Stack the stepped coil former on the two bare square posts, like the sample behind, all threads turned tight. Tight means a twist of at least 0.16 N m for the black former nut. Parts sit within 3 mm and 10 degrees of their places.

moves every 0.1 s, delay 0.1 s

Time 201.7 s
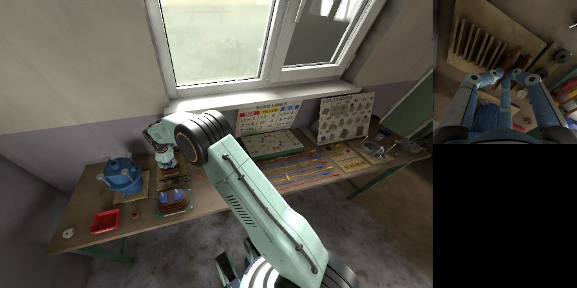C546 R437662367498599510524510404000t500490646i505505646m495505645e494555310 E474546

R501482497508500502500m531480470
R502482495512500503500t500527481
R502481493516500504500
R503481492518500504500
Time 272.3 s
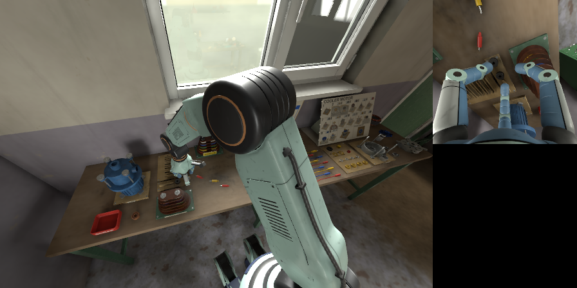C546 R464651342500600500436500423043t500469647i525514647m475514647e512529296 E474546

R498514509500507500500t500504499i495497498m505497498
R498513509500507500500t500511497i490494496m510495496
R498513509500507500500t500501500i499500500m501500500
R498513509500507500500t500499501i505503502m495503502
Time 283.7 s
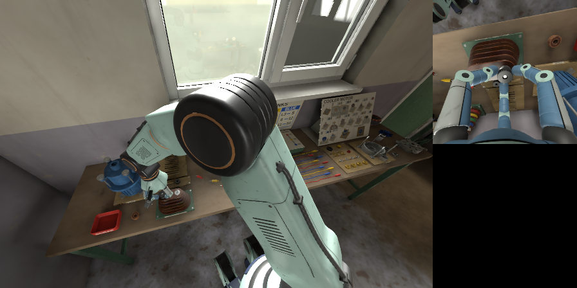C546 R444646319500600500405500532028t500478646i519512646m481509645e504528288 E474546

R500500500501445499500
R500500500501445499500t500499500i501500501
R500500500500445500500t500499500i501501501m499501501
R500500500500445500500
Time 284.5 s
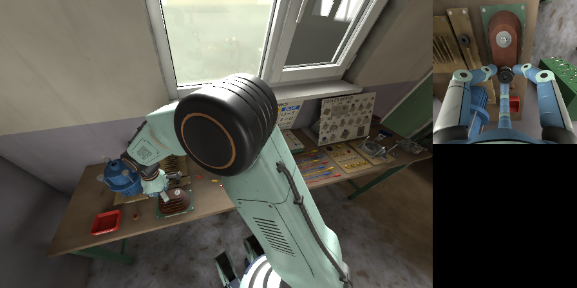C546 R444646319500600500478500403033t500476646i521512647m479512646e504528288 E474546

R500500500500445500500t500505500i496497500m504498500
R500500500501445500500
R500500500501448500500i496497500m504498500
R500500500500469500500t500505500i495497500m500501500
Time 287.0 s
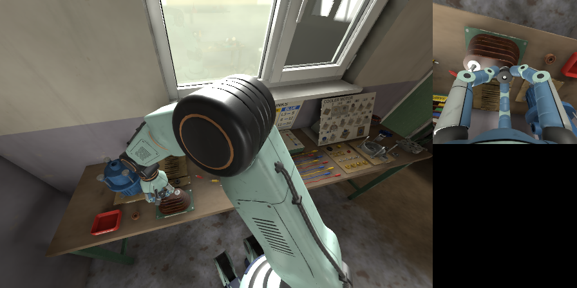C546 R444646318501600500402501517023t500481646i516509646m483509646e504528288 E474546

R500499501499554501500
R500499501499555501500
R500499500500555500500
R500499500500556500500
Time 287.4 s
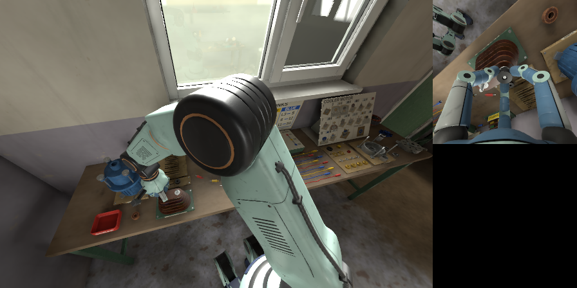C546 R444646318500600500446500584023t500481646i516509646m483509646e504528288 E474546

R500499500500556501500
R500499500500554501500i488493494m512492494
R500499500500554500500
R500499500500555500500
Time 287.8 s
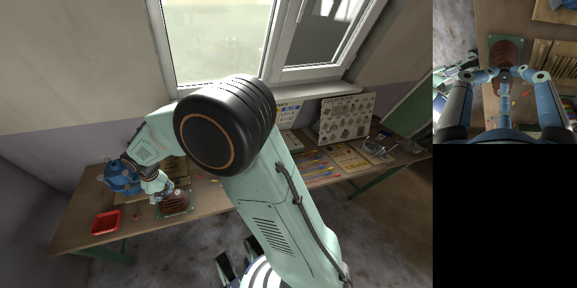C546 R443646318500600500527500596023t500481646i516509646m482509646e504528288 E474546

R500499500500555501500
R500499500500555501500
R500499500499555500500
R500499500499555500500
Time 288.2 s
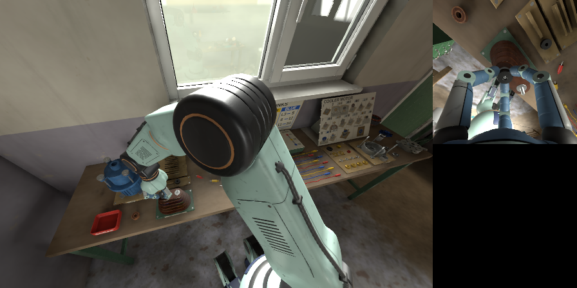C546 R444646319500600500589500545023t500481646i516509646m482509646e504528288 E474546

R500499500500551500500t500508496i490495495m509493495
R500499499501532500500t500503499i497498499m503498499
R500499499500511500500t500499500i501501500m499501500
Rt500497500i503502500m497501500
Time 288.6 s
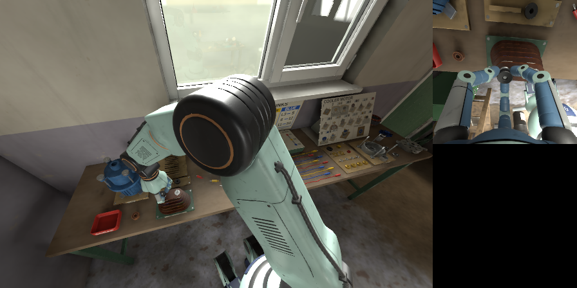C546 R444646319500600500598500478023t500481646i517509646m482510646e504528288 E474546

R500500500t500496500m496501500
hold
R500500500i501501500m499501500
Rt500499500i501501500
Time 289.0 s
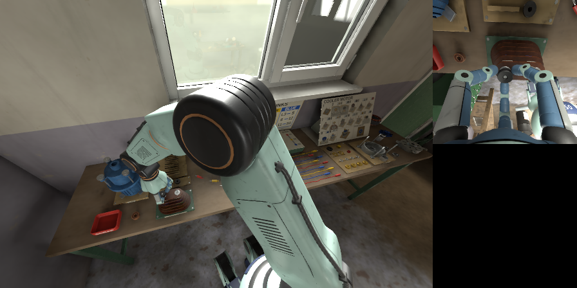C546 R444646318500600500597500476031t500477646i520511646m479511646e504528288 E474546

R500500500500496500500i501501500
R500500500501477500500t500499500i501501500
R500500500501456500500
R500500500500447500500
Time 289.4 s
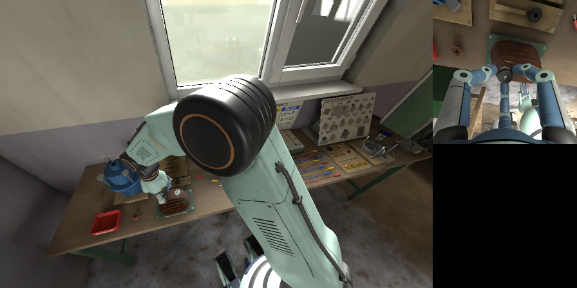C546 R443646318500600500600500500032t500476646i521512647m479512646e504528288 E474546

R500500500500445500500
R500500500500445500500
R500500500500445499500
R500500500501446499500
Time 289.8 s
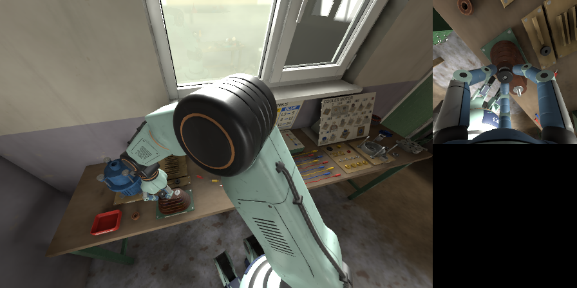C546 R443646318500600500567500574033t500475646i521512647m479512646e504528288 E474546

R500500500500445500500
R500500500500445500500
R500500501500446500500
R500500500500445500500
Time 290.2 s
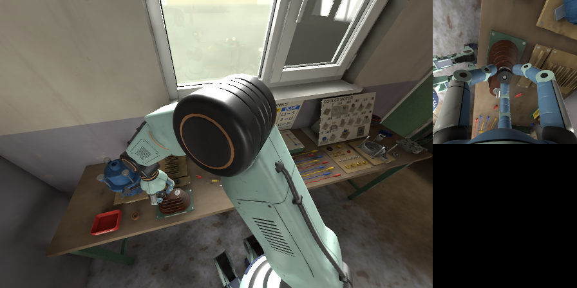C546 R443646318500600500490500600033t500475646i521512647m479512646e504528288 E474546

R500500500500445500500
R500500500501445500500
R500500500501445499500
R500500500501445499500
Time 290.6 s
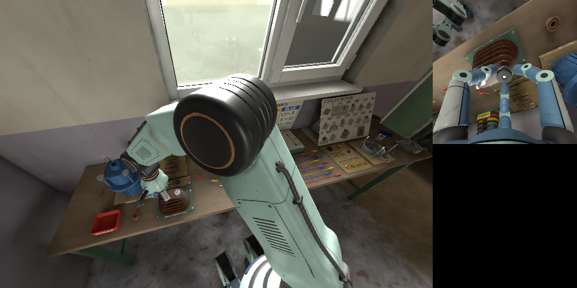C546 R443646319500600500420500560033t500475646i521512647m479512646e504528288 E474546

R500500500500445500500
R500500500500445500500
R500500500500445499500
R500500500501446499500
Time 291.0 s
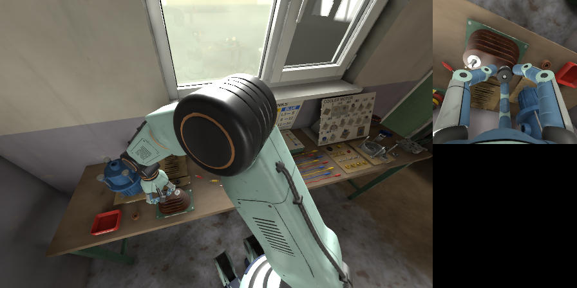C546 R443646319500600500402500481033t500475646i521512647m479512646e504528288 E474546

R500500500501445500500
R500500500500445500500
R500500500500445499500
R500500500500445499500
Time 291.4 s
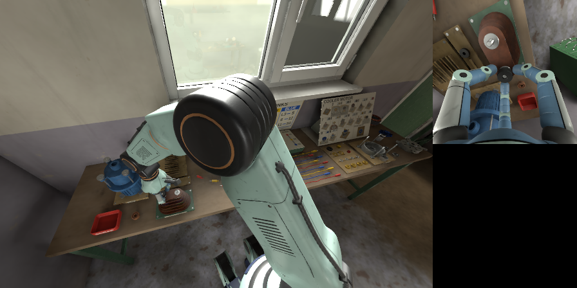C546 R443646319500600500448500415033t500475646i521512647m479512646e504528288 E474546

R500500500500445500500
R500500500501445500500
R500500500501445500500t500505500i496497500m504498500
R500500500500445500500
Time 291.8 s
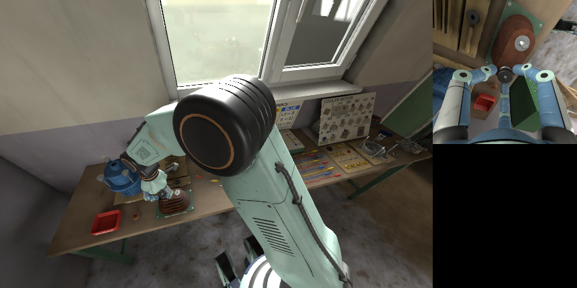C546 R443646319500600500529500404033t500475646i521512647m479512646e504528288 E474546

R500500500500449500500t500505500i496497500m504498500
R500500500500468500500t500505500i499500500m504498500
R500500500500489500500t500502499i496498498m504498498
Rt500506497i491494495m509496495
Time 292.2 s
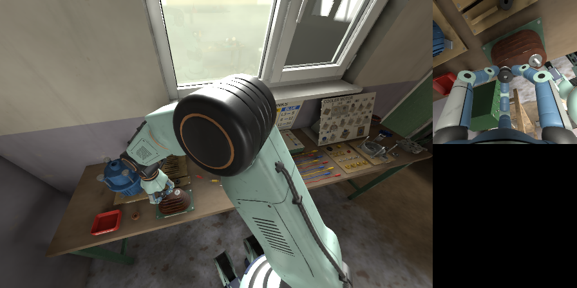C546 R443646319500600500578500437025t500481647i518511647m482510647e504528288 E474546

Rt500508495i487492493m512494493
R500500500500504500500t500506497i491494496m510495496
R500499500500523500500i491494496
R500499500500544500500t500506498m509495496
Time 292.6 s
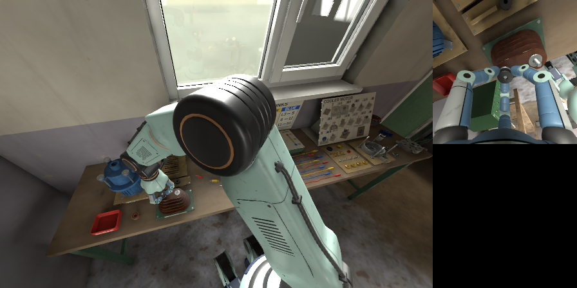C546 R444646318500600500573500432023t500481646i517510646m483510646e504528288 E474546

R500499500500553500500t500507497i489494495m510494495
R500499500500555500500t500508496i487494494m511493494
R500499500500555501500t500510496i486494494m512493494
R500499500500555501500
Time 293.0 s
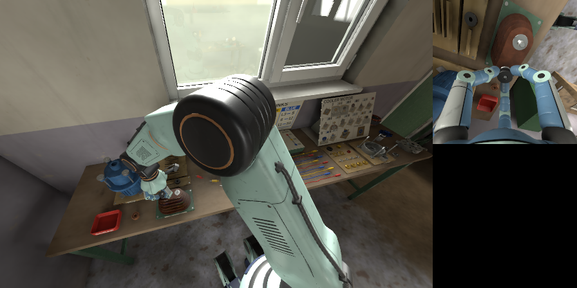C546 R444646318500600500503500400023t500481646i518509646m484510646e504528288 E474546

R500499500499555500500
R500499500499555500500t500509496i486493493
R500499500500555500500
R500499500500554500500
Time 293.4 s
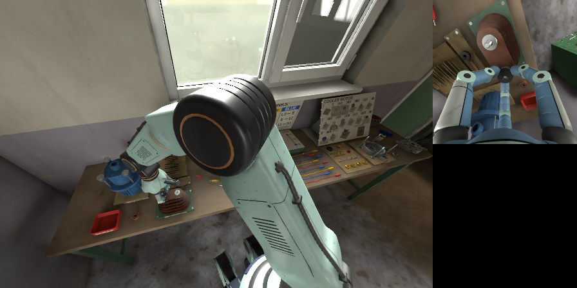C546 R444646319500600500428500431023t500481646i517509646m484509646e504528288 E474546

R500499500500555501500
R499499500500555501500
R499499500499555501500
R499499500499555501500
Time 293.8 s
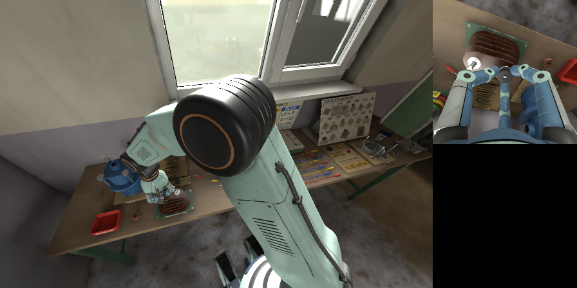C546 R444646319500600500400500507022t500481646i517509646m484509646e504528288 E474546

R500499500500555500500
R500499500500555500500
R499499500500555501500
R499499500500555501500
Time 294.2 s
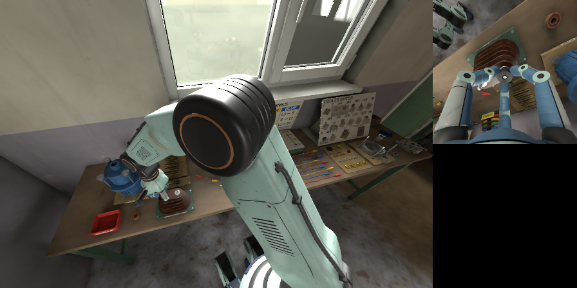C546 R444646319500600500438500579022t500481646i517509646m483509646e504528288 E474546

R500499500499554501500i487494494
R500499500499554501500
R499499500500555500500
R499499500500555500500
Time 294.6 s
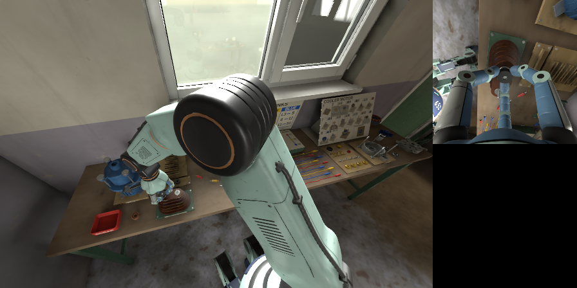C546 R444646318500600500516500599023t500481646i517509646m483509646e504528288 E474546

R500499500500555500500
R500499500500555501500
R500499500500555501500
R500499500500555500500m513493493
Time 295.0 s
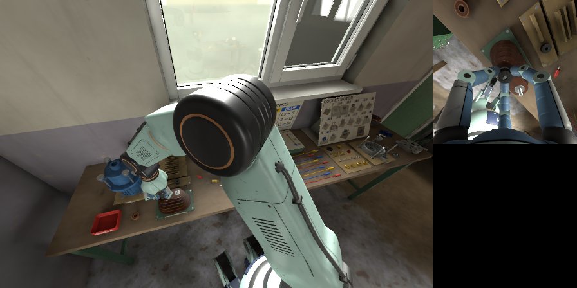C546 R444646318500600500584500554023t500481646i517510646m483509646e504528288 E474546

R500499500499555500500
R500499500500551501500t500507497i490495495m510495495
R500499500500532500500t500502499i497498499m503498499
R500499500500511500500t500499500i501501500m499500500
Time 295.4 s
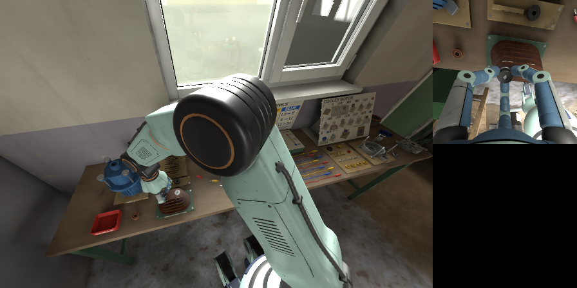C546 R444646318500600500598500480023t500481646i517510646m483509646e504528288 E474546

Rt500497500i502502500m497501500
Rt500496500i503502500m497502500
R500500500
Ri502501500m498501500
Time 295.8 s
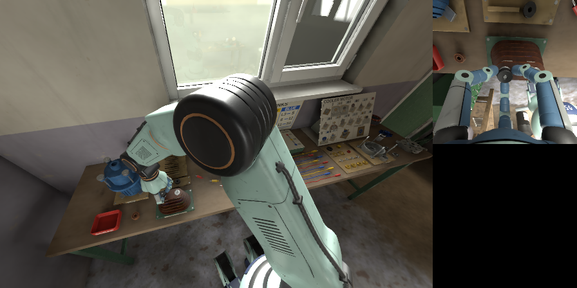C546 R444646319500600500597500476030t500477646i520512647m480511647e504528288 E474546

hold
R500500500500496500500t500499500
R500500500500477500500
R500500500500457500500m500501500
R500500500500448499500
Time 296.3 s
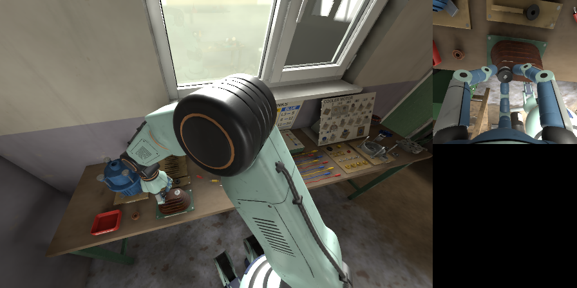C546 R444646318500600500600500492033t500476646i521512647m479512647e504528288 E474546

R500500500501445499500
R500500500501445500500
R500500500500445500500
R500500500500446500500
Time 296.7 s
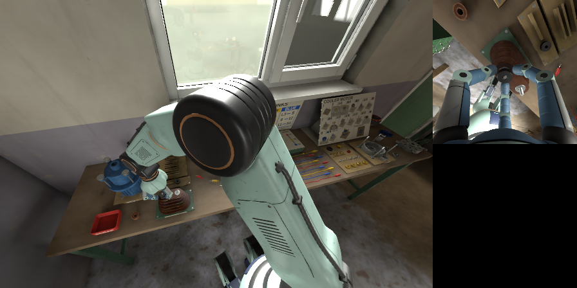C546 R444646319500600501574500567033t500476646i521512647m479513647e504528287 E474546

R500500500500445500500
R500500500500445499500
R500500500500445499500
R500500500500445500500
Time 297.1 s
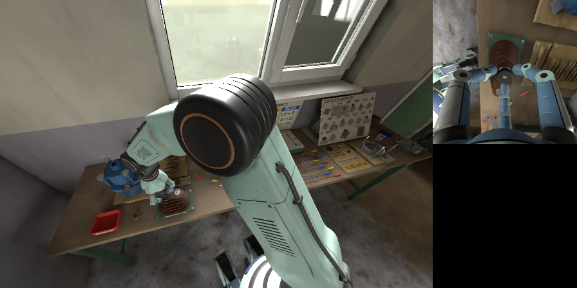C546 R444646318500600500501500600033t500476646i521512647m479513647e504528288 E474546

R500500500500445500500
R500500500501445500500
R500500500501445500500
R500500500500446499500
